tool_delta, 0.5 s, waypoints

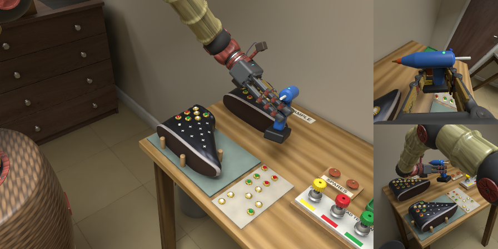R 266 513 699, 64 43 -64, -53 -35 -77, 46. Camera 694, 0 63 78, 100 0 0

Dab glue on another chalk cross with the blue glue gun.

R475425584512499538497
